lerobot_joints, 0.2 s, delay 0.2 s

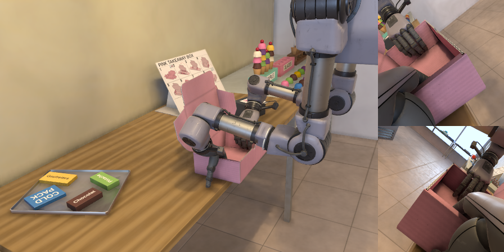R joints -2 0 103 47 -100 -85, 350 -134 801, -1 15 -99, -7 99 15, 18, tips 15 34 122, 22 68 125, 5 68 124, -13 67 122, -32 66 110. L joints -3 -8 104 29 -99 -84, 357 127 798, 0 1 -100, -2 100 1, 96, tips 15 12 123, 26 -106 124, 5 -106 125, -16 -107 122, -40 -102 103. Torso joints 518. Base. Camera -138 1013 1387, 52 -77 -37, -84 -53 -6
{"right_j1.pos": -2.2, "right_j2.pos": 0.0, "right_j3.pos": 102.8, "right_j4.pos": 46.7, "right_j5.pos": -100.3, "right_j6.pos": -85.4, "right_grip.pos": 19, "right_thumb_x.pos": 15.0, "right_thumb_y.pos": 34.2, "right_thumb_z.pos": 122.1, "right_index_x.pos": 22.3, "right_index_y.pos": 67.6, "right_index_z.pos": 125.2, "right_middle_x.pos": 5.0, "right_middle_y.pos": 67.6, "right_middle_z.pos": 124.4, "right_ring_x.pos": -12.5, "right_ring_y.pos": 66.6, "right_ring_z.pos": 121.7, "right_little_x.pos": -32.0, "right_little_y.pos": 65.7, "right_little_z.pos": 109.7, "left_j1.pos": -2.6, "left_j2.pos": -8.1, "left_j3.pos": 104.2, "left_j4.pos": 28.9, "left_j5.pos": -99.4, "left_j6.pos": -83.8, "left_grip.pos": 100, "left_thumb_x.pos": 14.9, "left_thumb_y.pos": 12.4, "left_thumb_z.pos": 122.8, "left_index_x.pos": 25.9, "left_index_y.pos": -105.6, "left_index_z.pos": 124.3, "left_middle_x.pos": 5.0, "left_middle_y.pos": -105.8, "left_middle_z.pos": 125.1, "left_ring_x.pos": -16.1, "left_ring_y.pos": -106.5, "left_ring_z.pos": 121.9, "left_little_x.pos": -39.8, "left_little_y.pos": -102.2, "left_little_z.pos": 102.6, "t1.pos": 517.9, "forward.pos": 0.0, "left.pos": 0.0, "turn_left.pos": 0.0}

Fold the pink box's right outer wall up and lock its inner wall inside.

{"right_j1.pos": -1.8, "right_j2.pos": 2.4, "right_j3.pos": 101.6, "right_j4.pos": 52.1, "right_j5.pos": -99.8, "right_j6.pos": -85.6, "right_grip.pos": 2, "right_thumb_x.pos": 18.0, "right_thumb_y.pos": 63.2, "right_thumb_z.pos": 109.1, "right_index_x.pos": 21.4, "right_index_y.pos": 50.1, "right_index_z.pos": 119.7, "right_middle_x.pos": 5.0, "right_middle_y.pos": 60.9, "right_middle_z.pos": 122.1, "right_ring_x.pos": -12.5, "right_ring_y.pos": 60.6, "right_ring_z.pos": 119.7, "right_little_x.pos": -31.6, "right_little_y.pos": 65.6, "right_little_z.pos": 109.6, "left_j1.pos": -2.6, "left_j2.pos": -8.5, "left_j3.pos": 103.9, "left_j4.pos": 27.9, "left_j5.pos": -99.4, "left_j6.pos": -84.0, "left_grip.pos": 100, "left_thumb_x.pos": 14.9, "left_thumb_y.pos": 12.5, "left_thumb_z.pos": 123.3, "left_index_x.pos": 25.9, "left_index_y.pos": -105.8, "left_index_z.pos": 124.6, "left_middle_x.pos": 5.0, "left_middle_y.pos": -108.6, "left_middle_z.pos": 125.1, "left_ring_x.pos": -16.0, "left_ring_y.pos": -106.7, "left_ring_z.pos": 121.8, "left_little_x.pos": -40.0, "left_little_y.pos": -102.4, "left_little_z.pos": 102.9, "t1.pos": 517.7, "forward.pos": 0.0, "left.pos": -0.1, "turn_left.pos": 0.0}
